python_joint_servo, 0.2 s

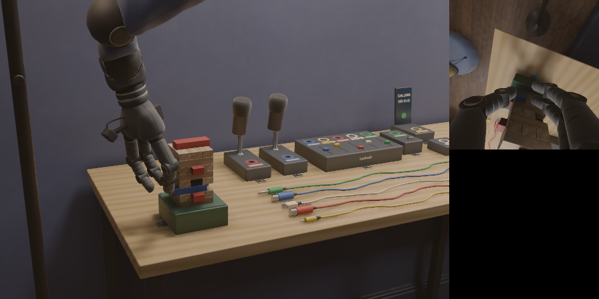R joints -45 131 10 81 -68 34 162, 667 -761 112, -25 -6 -97, 53 -85 -8, 28, tips 0 -26 177, 15 24 178, -15 25 178. Torso joints 609. Base. Camera 678 307 532, -13 -94 -31, -99 13 0
arm.servo_j([-0.784, 2.288, 0.172, 1.422, -1.194, 0.601, 2.825])
arm.gripper.move(0.028)
arm.move_thumb(0.000, -0.026, 0.177)
arm.move_index(0.015, 0.024, 0.178)
arm.move_middle(-0.015, 0.025, 0.178)
torso.move(0.609)
base.move(0.000, 0.000, 0.000)

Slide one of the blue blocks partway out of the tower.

arm.servo_j([-0.781, 2.278, 0.170, 1.434, -1.191, 0.589, 2.830])
arm.move_thumb(0.000, -0.027, 0.177)
